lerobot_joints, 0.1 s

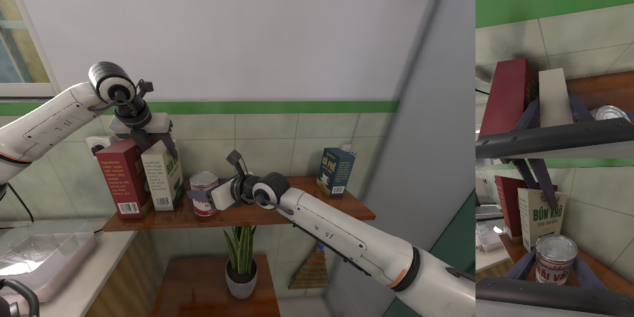R joints 81 -14 -81 69 -102 31 -1, 445 377 78, 14 91 -40, 99 -15 0, 83. L joints -14 93 50 114 -105 103 55, 419 525 169, 48 35 -81, 60 -80 0, 59. Torso joints 386. Camera 148 52 370, 76 50 -41, 55 -84 0
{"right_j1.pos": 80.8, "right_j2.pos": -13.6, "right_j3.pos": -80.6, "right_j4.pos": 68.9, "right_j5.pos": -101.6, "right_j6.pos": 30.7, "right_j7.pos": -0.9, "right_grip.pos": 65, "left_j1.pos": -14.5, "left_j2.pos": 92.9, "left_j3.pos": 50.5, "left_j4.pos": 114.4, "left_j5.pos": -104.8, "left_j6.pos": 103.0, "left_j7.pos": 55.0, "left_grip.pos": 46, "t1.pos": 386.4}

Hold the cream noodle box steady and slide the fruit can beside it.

{"right_j1.pos": 80.7, "right_j2.pos": -14.3, "right_j3.pos": -81.3, "right_j4.pos": 69.3, "right_j5.pos": -103.4, "right_j6.pos": 30.2, "right_j7.pos": 1.2, "right_grip.pos": 60, "left_j1.pos": -14.4, "left_j2.pos": 92.9, "left_j3.pos": 50.5, "left_j4.pos": 114.5, "left_j5.pos": -104.8, "left_j6.pos": 103.1, "left_j7.pos": 55.0, "left_grip.pos": 44, "t1.pos": 386.7}
